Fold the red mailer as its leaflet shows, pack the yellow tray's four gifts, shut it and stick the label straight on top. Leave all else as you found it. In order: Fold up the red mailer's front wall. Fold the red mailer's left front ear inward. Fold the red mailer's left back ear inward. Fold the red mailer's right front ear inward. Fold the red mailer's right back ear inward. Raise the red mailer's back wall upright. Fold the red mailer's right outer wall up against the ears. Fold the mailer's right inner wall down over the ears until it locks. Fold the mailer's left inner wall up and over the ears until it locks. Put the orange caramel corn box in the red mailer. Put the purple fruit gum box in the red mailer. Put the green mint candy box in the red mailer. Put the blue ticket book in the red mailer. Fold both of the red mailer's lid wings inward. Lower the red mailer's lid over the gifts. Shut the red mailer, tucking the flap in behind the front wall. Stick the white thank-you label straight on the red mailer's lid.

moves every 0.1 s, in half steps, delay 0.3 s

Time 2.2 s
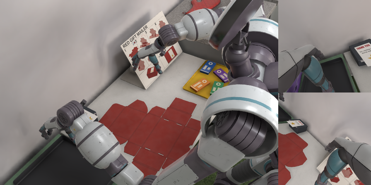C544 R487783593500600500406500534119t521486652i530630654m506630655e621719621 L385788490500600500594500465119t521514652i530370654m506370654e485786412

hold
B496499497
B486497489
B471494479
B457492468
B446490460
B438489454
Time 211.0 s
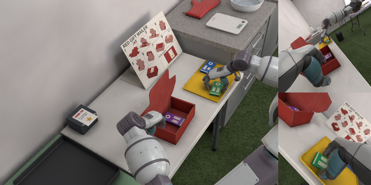C544 R581824591503600508407500538064t521516653i530600654m505600654e705780531 L494793494509598515448517417059t521482653i530402654m506402655e517752365

Rt501510499i500495499m500499499
Rt501513499i500493500m500497499
hold
R502504502t501511499i500493500m500495500
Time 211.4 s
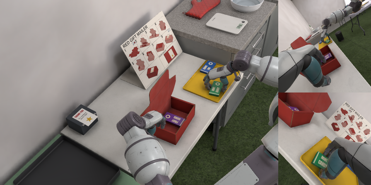C544 R581824591503600508407500538056t521519653i529596654m506594654e705780531 L494793494509598515447517417059t521482653i530402654m506402655e517752365

R502486502i500493500
R502466502i500491499m500494499
R498444502
R500450498e496496511
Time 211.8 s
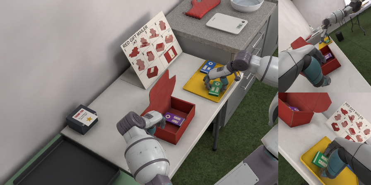C544 R581823591503600508407500538050t521523653i529594654m506594654e705780531 L494793494509598515448517417059t521482653i530402654m506402655e517752365

R500472498
hold
hold
hold
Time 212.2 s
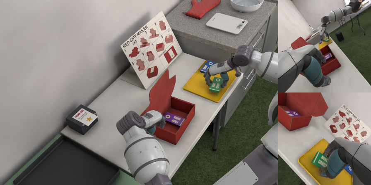C544 R581815592503600508407500538050t521523653i529593654m506593654e705779534 L494793494509598515447517417059t521482653i530402654m506402655e517752365

hold
hold
R477484485500486500500
R453468471500470500500
R435456462500462500500t500512498i500493499
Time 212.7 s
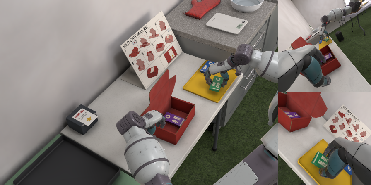C544 R581814591503600508407500538050t521523653i529593654m506593654e705779534 L494793494509598515447517417059t521482653i530402654m506402655e517752365

R435458460500460500500
R432456458500458500500
R432454458498458500500
R432456456498458500500e437488549
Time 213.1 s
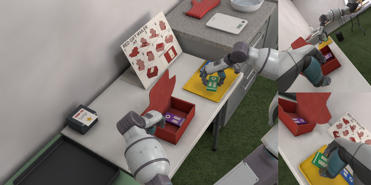C544 R573809587502600509403500523050t521523653i529593654m506593654e701777541 L494793494509598515447517417059t521482653i530402654m506402655e517752365

R434460454498458500500e434490541
R437470448498458500500e433492533
R438478445498458500500e434494527
R441490437498458500500
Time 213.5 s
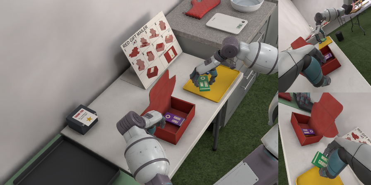C544 R560801579500600509400501494050t521523653i529593654m506593654e691773552 L494793494509598515447517417059t521482653i530402654m506402655e517752365

R442498432498460500500
R444502430498460502500
R444504430498460502500
R446504430500458500500
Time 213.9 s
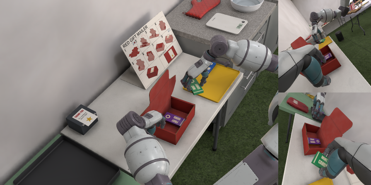C544 R547796568498600508406501466050t521523653i529593654m506593654e677772558 L494793494509598515447517417059t521482653i530402654m506402655e517752365

R444502430500458500500
R444502430500458500500e420500493
R444506430498460500500
R449514435498462500500
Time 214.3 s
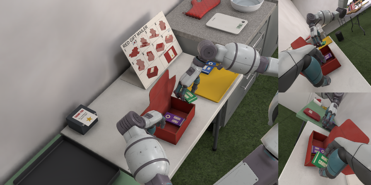C544 R535797552495600507422501438050t521523653i529593654m506593654e660772560 L494793494509598515447517417059t521482653i530402654m506402655e517752365

R457526446500464500500
R470548464500476500500
R481564481
R493570493
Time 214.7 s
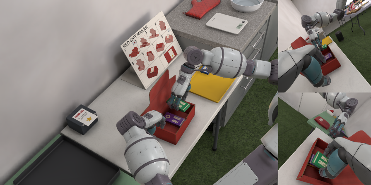C544 R525799540493600505439500421050t521523653i529593654m506593654e648772558 L494793494509598515447517417059t521482653i530402654m506402655e517752365

R498560500
R498548502
R498538500t500508499i500495499m501496499
R498520500t500503500i500498500m500499500
